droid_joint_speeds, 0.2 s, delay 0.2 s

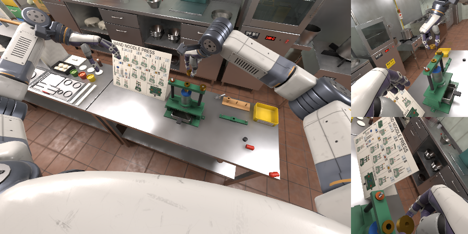R joints 76 20 -72 89 55 -72 36, 615 22 1103, 0 0 -100, 86 52 -1, 15, tips 15 25 124, 15 65 125, 6 45 63, -10 43 56, -22 42 51. L joints 55 58 -33 67 116 -88 -44, 567 375 1143, -15 -42 -90, -59 76 -26, 90, tips 15 6 124, 20 -99 125, 4 -99 125, -12 -99 121, -28 -99 105. Torso joints 808. Base. Head 9 58. Camera 118 11 1504, 52 8 -85, 16 -99 0

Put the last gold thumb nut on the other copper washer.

[-0.04, -0.40, -0.05, -0.48, -0.09, 0.16, -0.10, 1.00, 0.000, 0.000, 0.000, 0.000, 0.000, 0.000, 0.000, 0.000, 0.000, 0.000, 0.000, 0.000, 0.000, 0.000, 0.000, 0.00, 0.01, 0.00, 0.03, 0.00, 0.01, 0.02, 0.06, 0.000, 0.000, 0.000, 0.000, 0.000, 0.000, 0.000, 0.000, 0.000, 0.000, 0.000, 0.000, 0.000, 0.000, 0.000, 0.000, 0.000, 0.000, 0.00, 0.00, 0.00]
